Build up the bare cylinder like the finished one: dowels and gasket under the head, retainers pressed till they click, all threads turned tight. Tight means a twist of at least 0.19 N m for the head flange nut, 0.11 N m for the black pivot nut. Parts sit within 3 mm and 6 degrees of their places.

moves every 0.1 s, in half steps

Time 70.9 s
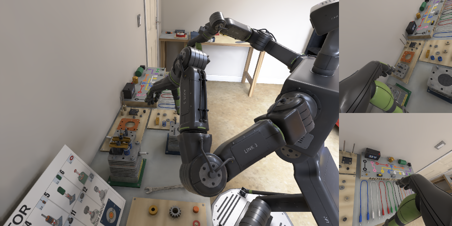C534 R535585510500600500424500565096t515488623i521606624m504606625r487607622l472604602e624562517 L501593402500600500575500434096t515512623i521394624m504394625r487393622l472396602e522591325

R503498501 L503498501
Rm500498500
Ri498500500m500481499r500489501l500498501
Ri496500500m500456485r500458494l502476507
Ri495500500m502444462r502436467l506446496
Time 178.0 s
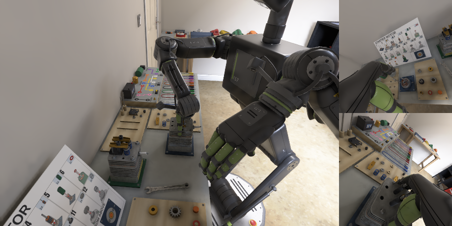C534 R517634426497600509507492599096t515491623i520607624m503604626r488604622l472597606e498559461 L534577325500600501594500533096t515512623i521394624m504394625r487393622l472396602e611575306

Rt500497499i500502498m501503499r500503499l500503499
Rt500496499i500505497m500505498r500505498
Rt500489494i501512492m500512494r500512494l499517489
R502500502500500500500i501509495m500508496r500508496l499515490
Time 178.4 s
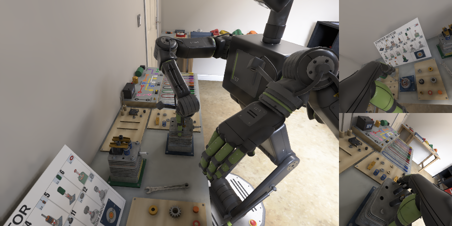C534 R517634426497600508507492599096t515484622i521612620m504610623r487610620l473600604e498559461 L534577325500600501594500533096t515512623i521394624m504394625r487393622l472396602e611575306

Rt500494496i500502499l499511493
R503498504t502499500i500497502
Rt502501501l499503498
hold
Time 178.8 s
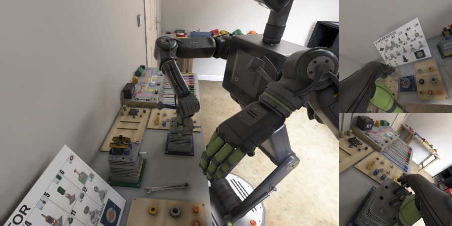C534 R517634426497600509507492599096t517478619i521614619m504615621r487615617l472611597e498559461 L534577325500600501594500533096t515512623i521394624m504394625r487393622l472396602e611575306

Rt499501500
Rt498501500
hold
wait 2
R500496502
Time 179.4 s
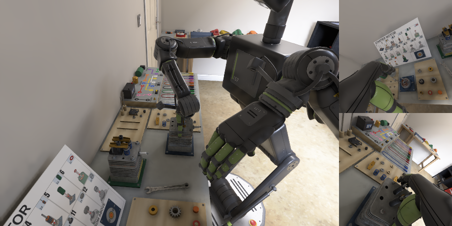C534 R517634426497600509507492599096t515480619i521614619m504615621r487615617l472612597e498559461 L534577325500600501594500533096t515512623i521394624m504394625r487393622l472396602e611575306

R500482502
R501466504
R503456504
R503454504e501470506
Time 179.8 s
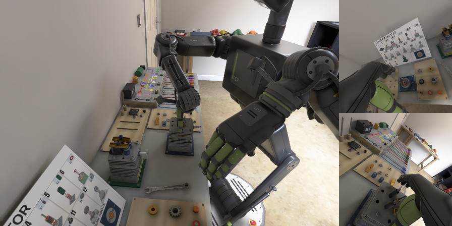C534 R517627426497600509507492599096t515480619i521614619m504615621r487615617l472612597e498556462 L534577325500600501594500533096t515512623i521394624m504394625r487393622l472396602e611575306

R502452502e503468504
R502452502e503468506
R500454502e503472506
R501458504e506466501
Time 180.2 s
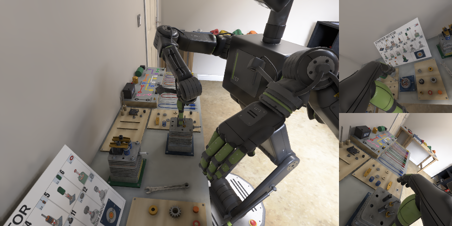C534 R517617426497600509507492599096t515480619i521614619m504615621r487615617l472612597e499549463 L534577325500600501594500533096t515512623i521394624m504394625r487393622l472396602e611575306

R503474504e506474499
hold
R500498502
hold
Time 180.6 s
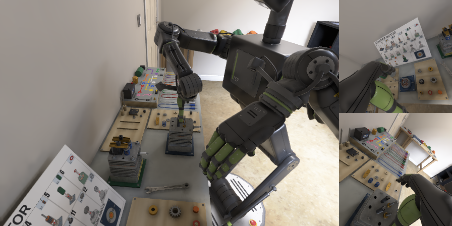C534 R517615426497600509507491599096t515480619i521614619m504615621r487615617l472612597e500545463 L534577325500600501594500533096t515512623i521394624m504394625r487393622l472396602e611575306

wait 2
Rm500499500
Rt500502501i498498502m500484502r500492502l500499501
Rt500504503i496495503m500454492r500459500l501478510
Rt500507504i495493504m501435466r501433478l505445504
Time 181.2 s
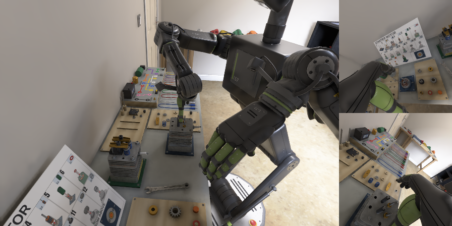C534 R517615426497600509507491599096t515481620i519612621m504595622r487602620l472607600e500545463 L534577325500600501594500533096t515512623i521394624m504394625r487393622l472396602e611575306

Ri496493503m502450457r502438454l507431476
Rm502476464r503466455l506451456
Rt500502501m501494486l502482462
Rm500498493l501499480
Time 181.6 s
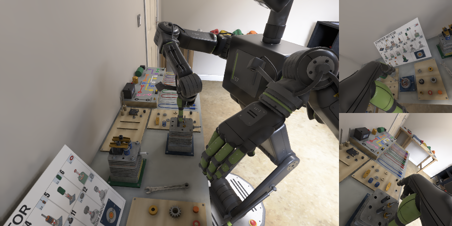C534 R517615426497600509507491599073t515487623i515606624m506545578r490540573l479538567e500546463 L534577325500600501594500533096t515512623i521394624m504394625r487393622l472396602e611575306

Rr500500494
B496499502
Rr500500498l500500499 B484496509
Rr500500498 B469491518
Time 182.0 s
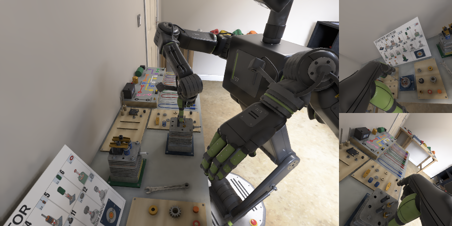C534 R518615426497600509506491599072t515488623i515606624m506544574r490540568l479539560e502545464 L536578325501600501594499534096t515512623i521394624m504394625r487393622l472396602e615575308

B458487525
B454486527
B459489523
B471492516
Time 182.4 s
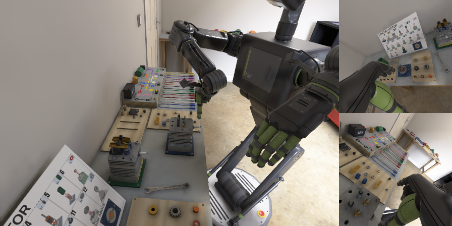C534 R537614433495600508498492600072t515488623i515606624m506544574r490540566l479539560e515545468 L564576335499600500591501541096t515512623i521394624m504394625r487393622l472396602e640575321

B488497507
hold
hold
hold
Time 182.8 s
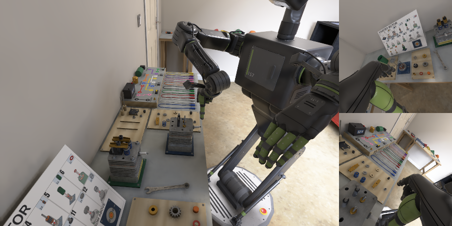C534 R537615432496600509497491600072t515488623i515606624m506544574r490540566l479539560e518546468 L564578334500600501591499542096t515512623i521394624m504394625r487393622l472396602e643575323

hold
hold
hold
hold
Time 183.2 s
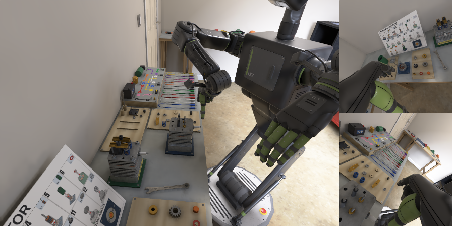C534 R539615433496600508497492600072t515488623i515606624m506544574r490540566l479539560e518545468 L566577335500600500591500542096t515512623i521394624m504394625r487393622l472396602e644575323

hold
hold
R498482506500504500500t500506502i500495502
R492470512500512500500t500513502i500489502
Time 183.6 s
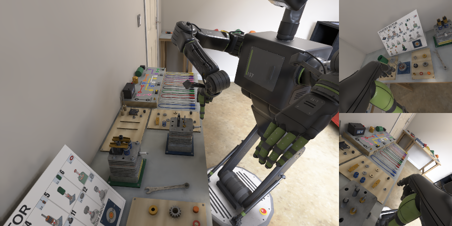C534 R538614433496600509498491600071t515489623i515605624m506544574r490540566l479539560e518545469 L565577334500600501591500542096t515512623i521394624m504394625r487393622l472396602e644575323

R475482521498532500500i500489501
R457506531498550500500t500511499i500488497
R443522538500562500500t500508495i500490492e482504553
R439530540498570500500t500509489i501486482e486496552
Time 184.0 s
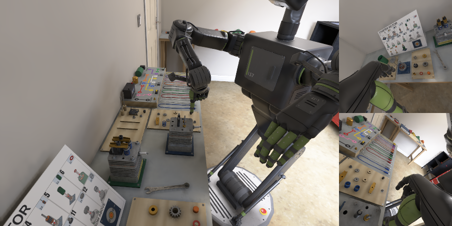C534 R530614439499600509531492595047t515504624i515587622m506544574r490540566l479539560e514545479 L565577334500600501591500542096t515512623i521394624m504394625r487393622l472396602e644575323

R439528540498572500500t501511483i501489485e484510559
R441528540498570500500t501510486i501490491e484522563
R441530542498570500500t501511491i501490498e486526562
R439530542498570500500t500511497i500495500e488534566
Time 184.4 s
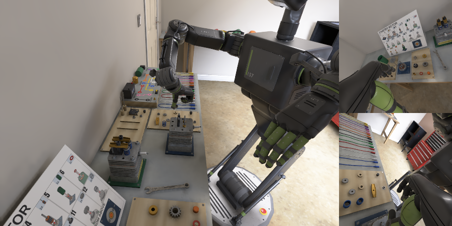C534 R516621447504600507576493565026t517517607i517573608m506544574r490540566l479539560e511549492 L565577334500600501591500542096t515512623i521394624m504394625r487393622l472396602e644575323

R439530542498568500500t501510499i501495500
R441530540498568500500t500502500i500498499
R441528540498570500500t500504498i501491496m500500498r500501498l500500498
R441528540498570500500t500499500i500497500m501500500r500501500l501500500e502524552
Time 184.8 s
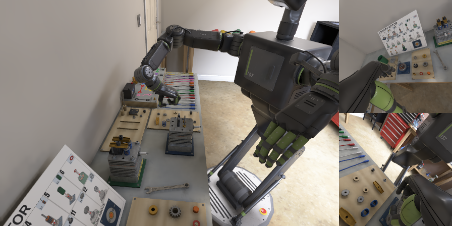C534 R503627455507600503598492517015t517525606i517567607m506544574r490540566l479539560e509556506 L565577334500600501591500542096t515512623i521394624m504394625r487393622l472396602e644575323

R441530542500570502500t500502500e504520548
R441530542500570502500t500502500i500497500m500500501r500500501l501500500e508528554
R441528542500570502500t501512496i502489495m500500497r500500497l500500498
R443528540500570502500t501501500i500501500m499500500r500499500l499500500
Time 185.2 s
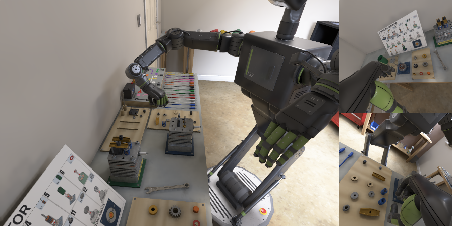C534 R489634463507600499593493465008t517530605i518561606m506544573r490540565l479539559e511562518 L565577335500600501591500542096t515512623i521394624m504394625r487393622l472396602e644575323

R441530540500570502500t500498501m500500501r500500501l500500501e514536548
R443530540500568502500e518532547
R443530540500568504500e515520542
R443528538500570504500e517522541
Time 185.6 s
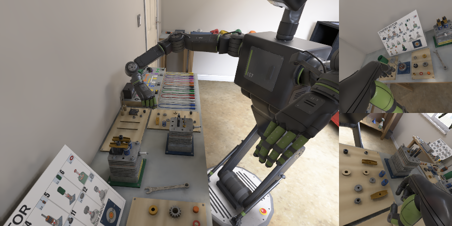C534 R476641472505600496562494422012t517528606i518566607m506544574r490540566l479539560e514568528 L565577335500600501591500542096t515512623i521394624m504394625r487393622l472396602e644575323

R443528540498570502500
R447530538498566502500
R457534529500552502500e515528522
R473540519500534502500
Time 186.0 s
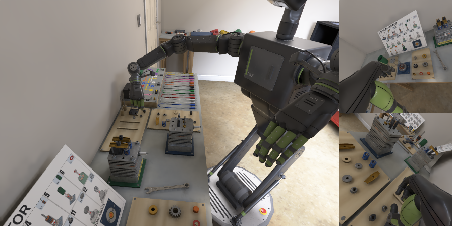C534 R464648479502600494519494402012t517528606i518566607m506544574r490540566l479539560e518574535 L565577335500600501591500542096t515512623i521394624m504394625r487393622l472396602e644575323

R488540508500518502500
R498532500
R502518498
hold
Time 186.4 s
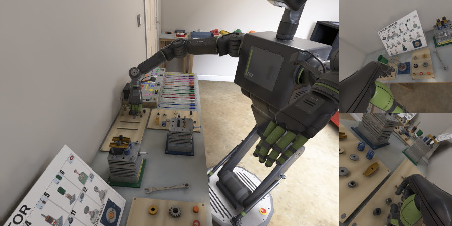C534 R462656480501600494511494401012t517528606i518566607m506544574r490540566l479539560e518578534 L565577335500600501591500542096t515512623i521394624m504394625r487393622l472396602e644575323

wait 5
R502496500
hold
hold
hold
R504508500
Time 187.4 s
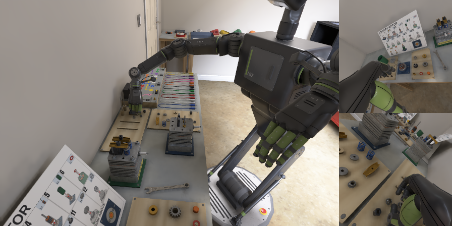C534 R462656480501600494511494401012t517528606i518566607m506544574r490540566l479539560e518578534 L565577335500600501591500542096t515512623i521394624m504394625r487393622l472396602e644575323

R506516500
R508520500500498502500
R506518500
R504518500
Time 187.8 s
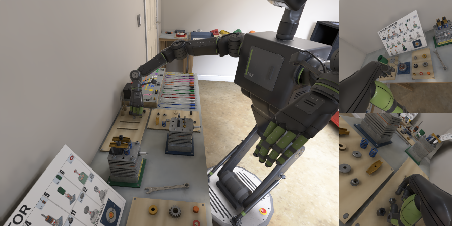C534 R463660480500600494512494401012t517528606i518566607m506544574r490540566l479539560e518580533 L565577335500600501591500542096t515512623i521394624m504394625r487393622l472396602e644575323

R502516500
R502508500
hold
hold
Rt500505500i500496500
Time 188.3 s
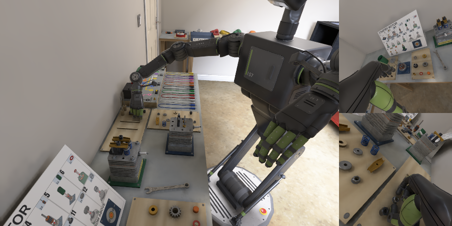C534 R463662480500600494512494401012t517528606i518566607m506544574r490540566l479539560e518582533 L565577335500600501591500542096t515512623i521394624m504394625r487393622l472396602e644575323

hold
Ri500495500
Ri500495500
hold
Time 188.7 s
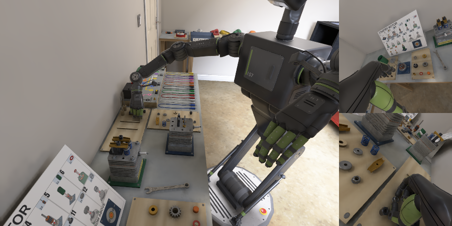C534 R463662480500600494512494401005t517533606i518561608m506544574r490540566l479539560e518582533 L565577335500600501591500542096t515512623i521394624m504394625r487393622l472396602e644575323

Rt500501500i500495500
Rt500499500i500499500
Rt501502498i501498498m500500498r500500498l500500498
Rt501505497i501496497m500500497r500500497
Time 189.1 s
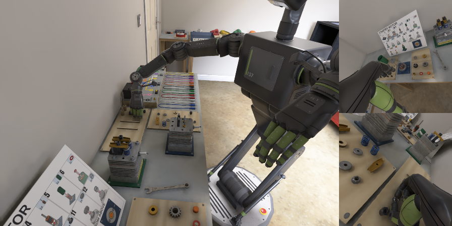C534 R463662480500600494512494401004t517532606i518559608m506544574r490540566l479539560e518582533 L565577335500600501591500542096t515512623i521394624m504394625r487393622l472396602e644575323

Rm500500497l501500497
Rt500505498i501494498m500500497r500500497
Rt500502500i501496499m500500497r500500497l501501497
Rt500501500i500497499m500500497r500500497
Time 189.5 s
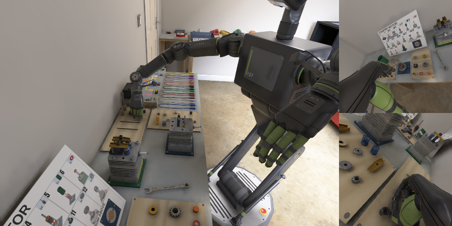C534 R463662480500600494512494401002t518534605i519558608m506544570r490540562l479540556e518582533 L565577335500600501591500542096t515512623i521394624m504394625r487393622l472396602e644575323

R502492500m500500497r500500497l500500498
R502488500m500500497r500501498l500500498
R500484500
R502480500
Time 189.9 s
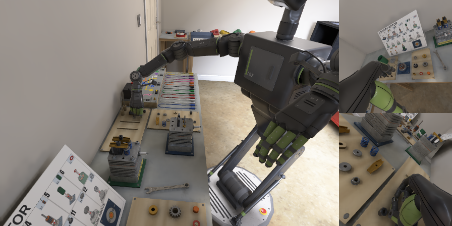C534 R463661480500600494512494401002t518534606i518558608m507544566r490541559l479540554e518581533 L565577335500600501591500542096t515512623i521394624m504394625r487393622l472396602e644575323

R502476500
R502476502
R502484502
hold
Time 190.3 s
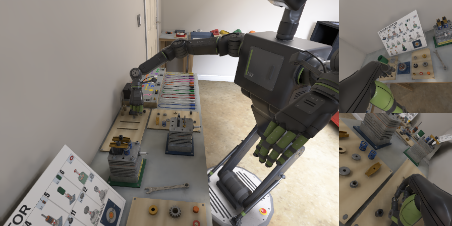C534 R463657480500600494512494401002t518534606i518558608m507544566r490541559l479540553e519579535 L565577335500600501591500542096t515512623i521394624m504394625r487393622l472396602e644575323

hold
hold
R502484498
R506466496
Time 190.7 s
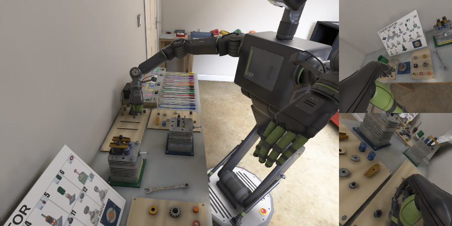C534 R463654480500600494512494401002t518534606i518558608m507544566r490541559l479540553e519578535 L565577335500600501591500542096t515512623i521394624m504394625r487393622l472396602e644575323

R514454488500496500500
R521450475500492500500
R535454455498486498500
R546460436498482498500
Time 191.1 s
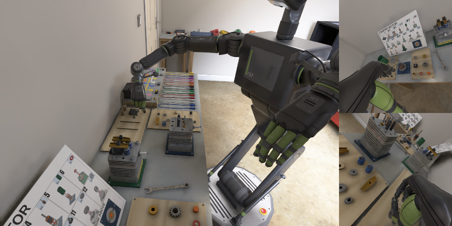C534 R469645472501600493520493402002t518534606i518558608m507544566r490541559l479540553e519573538 L565577335500600501591500542096t515512623i521394624m504394625r487393622l472396602e644575323

R554466426500478500500
R556468424500478500500e487484478
R558468424500478500500e487482476
R556468424498478500500e485486470
